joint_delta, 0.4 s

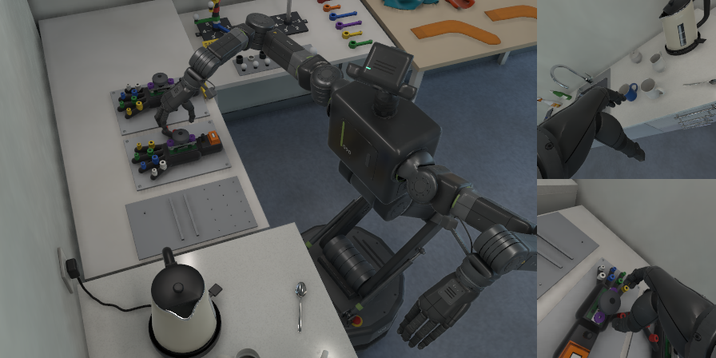R joints 84 87 -64 115 73 -75 40, 445 -427 999, 0 0 -100, 98 -18 0, 69, tips 14 5 124, 24 89 125, 7 89 125, -10 41 62, -22 39 57. L joints 33 105 12 95 105 -91 8, 351 503 1199, 0 0 -100, -100 0 0, 96, tips 15 12 123, 21 -106 124, 4 -106 125, -13 -107 122, -28 -104 102. Torso joints 241. Base. Camera 914 705 2250, -37 -50 -78, -83 55 4

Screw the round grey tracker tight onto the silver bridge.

R513505517475524482463501t500499500i501500500m500500500r500500503l500500502 B500500500
